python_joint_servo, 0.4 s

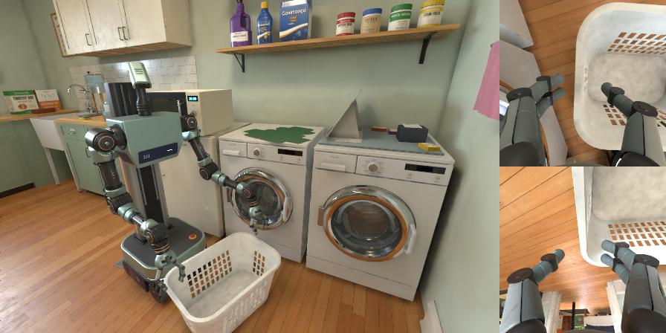R joints -6 -2 92 -6 -66 -79, 461 -237 369, 34 -6 -94, 17 99 0, 54, tips 0 -36 145, 12 35 146, -12 35 146. L joints 13 10 69 15 -63 75, 556 305 369, 34 -6 -94, -17 -99 0, 55, tips 0 37 146, 12 -35 146, -12 -35 146. Torso joints 413. Base. Camera 1218 -635 1195, -57 74 -35, 80 60 -3
right.servo_j([-0.097, -0.039, 1.600, -0.101, -1.157, -1.385])
right.gripper.move(0.054)
right.move_thumb(0.000, -0.036, 0.145)
right.move_index(0.012, 0.035, 0.146)
right.move_middle(-0.012, 0.035, 0.146)
left.servo_j([0.219, 0.176, 1.212, 0.263, -1.091, 1.315])
left.gripper.move(0.055)
left.move_thumb(0.000, 0.037, 0.146)
left.move_index(0.012, -0.035, 0.146)
left.move_middle(-0.012, -0.035, 0.146)
torso.move(0.413)
base.move(0.000, 0.000, 0.000)

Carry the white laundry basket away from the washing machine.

right.servo_j([-0.104, -0.040, 1.634, -0.099, -1.185, -1.389])
right.gripper.move(0.055)
right.move_thumb(0.000, -0.037, 0.145)
right.move_index(0.012, 0.036, 0.146)
right.move_middle(-0.012, 0.036, 0.146)
left.servo_j([0.214, 0.181, 1.243, 0.265, -1.116, 1.322])
torso.move(0.382)
